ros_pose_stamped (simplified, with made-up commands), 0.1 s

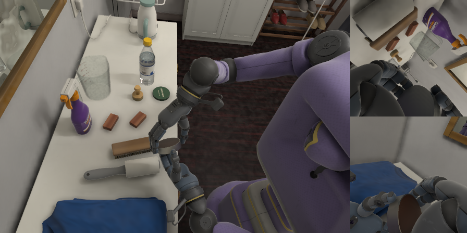R 508 -168 202, -5 35 -93, 99 17 1, 65, tips 21 16 106, 26 97 105, 7 97 105. L 521 -152 185, 13 -66 74, -13 73 67, 61, tips 18 -3 106, 26 -79 107, 7 -79 107. Camera 633 126 735, -22 -56 -80, -97 23 11
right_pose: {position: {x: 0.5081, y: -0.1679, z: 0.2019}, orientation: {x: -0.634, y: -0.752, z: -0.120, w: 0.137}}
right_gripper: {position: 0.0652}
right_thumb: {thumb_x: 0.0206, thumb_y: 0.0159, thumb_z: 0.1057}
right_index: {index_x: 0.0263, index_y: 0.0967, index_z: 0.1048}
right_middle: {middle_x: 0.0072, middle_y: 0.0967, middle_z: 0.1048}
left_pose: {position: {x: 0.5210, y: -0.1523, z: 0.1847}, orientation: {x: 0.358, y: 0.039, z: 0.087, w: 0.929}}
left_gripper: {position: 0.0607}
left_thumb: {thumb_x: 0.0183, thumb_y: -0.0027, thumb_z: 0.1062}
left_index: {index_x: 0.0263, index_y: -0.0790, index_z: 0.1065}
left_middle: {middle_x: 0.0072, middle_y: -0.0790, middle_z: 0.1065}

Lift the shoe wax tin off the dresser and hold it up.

right_pose: {position: {x: 0.5114, y: -0.1793, z: 0.2151}, orientation: {x: -0.634, y: -0.751, z: -0.121, w: 0.136}}
right_gripper: {position: 0.0707}
right_thumb: {thumb_x: 0.0190, thumb_y: 0.0039, thumb_z: 0.1057}
right_index: {index_x: 0.0263, index_y: 0.0957, index_z: 0.1053}
right_middle: {middle_x: 0.0072, middle_y: 0.0957, middle_z: 0.1053}
left_pose: {position: {x: 0.5198, y: -0.1529, z: 0.1852}, orientation: {x: 0.358, y: 0.038, z: 0.086, w: 0.929}}
left_gripper: {position: 0.0459}
left_thumb: {thumb_x: 0.0191, thumb_y: -0.0415, thumb_z: 0.0990}
left_index: {index_x: 0.0263, index_y: -0.0502, index_z: 0.1006}
left_middle: {middle_x: 0.0072, middle_y: -0.0632, middle_z: 0.1046}
